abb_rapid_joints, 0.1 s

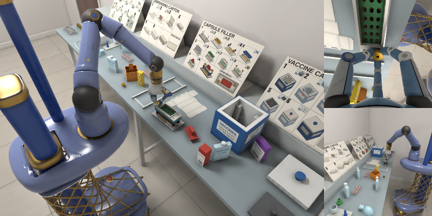R joints -58 51 -71 129 67 54 145, 413 8 93, 1 1 -100, -93 36 -1, 20, tips 0 -19 146, 18 4 146, -14 7 145. Torso joints 562. Base. Camera -102 -710 906, 44 57 -69, 79 -61 0
MoveAbsJ [-58.3,51.0,-70.9,129.0,66.7,53.5,144.6], vmax, fine, tool0;
g_MoveTo 19.8;
Set_thumb [0.0,-18.7,145.8];
Set_index [18.4,4.3,145.9];
Set_middle [-14.4,7.3,145.0];
Set_torso [561.6];
Set_base [0.0,0.0,0.0];

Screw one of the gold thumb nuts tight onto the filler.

MoveAbsJ [-58.9,50.4,-71.4,128.8,65.7,54.0,144.1], vmax, fine, tool0;
g_MoveTo 21.2;
Set_thumb [0.0,-18.5,145.6];
Set_index [18.4,5.2,145.7];
Set_middle [-15.4,7.8,144.9];
Set_base [0.0,0.2,0.0];
